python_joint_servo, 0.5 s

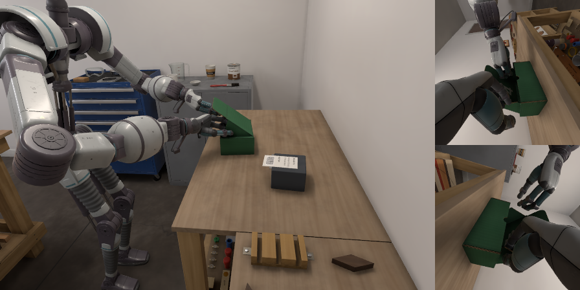R joints 59 51 -83 116 -39 -34 27, 679 -75 105, 96 -6 -27, 11 98 17, 0, tips 22 50 152, 29 69 153, 6 71 153. L joints 23 49 -40 127 -6 -29 -13, 616 123 122, 91 9 -40, -20 95 -23, 28, tips 22 -33 153, 30 -81 154, 6 -81 154. Torso joints 553. Base. Camera 732 -1095 559, -9 89 -45, 100 7 -6
right.servo_j([1.025, 0.896, -1.442, 2.033, -0.683, -0.586, 0.473])
right.gripper.move(0.000)
right.move_thumb(0.022, 0.050, 0.152)
right.move_index(0.029, 0.069, 0.153)
right.move_middle(0.006, 0.071, 0.153)
left.servo_j([0.393, 0.849, -0.694, 2.218, -0.103, -0.505, -0.229])
left.gripper.move(0.028)
left.move_thumb(0.022, -0.033, 0.153)
left.move_index(0.030, -0.081, 0.154)
left.move_middle(0.006, -0.081, 0.154)
torso.move(0.553)
base.move(0.000, 0.000, 0.000)

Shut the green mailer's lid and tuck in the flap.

right.servo_j([1.026, 0.894, -1.443, 2.031, -0.681, -0.587, 0.472])
right.move_thumb(0.024, 0.056, 0.150)
right.move_index(0.029, 0.063, 0.152)
right.move_middle(0.006, 0.069, 0.153)
left.servo_j([0.545, 0.953, -0.701, 2.204, 0.312, -0.617, -0.085])
left.gripper.move(0.037)
left.move_thumb(0.021, -0.028, 0.153)
left.move_index(0.030, -0.088, 0.155)
left.move_middle(0.006, -0.088, 0.154)
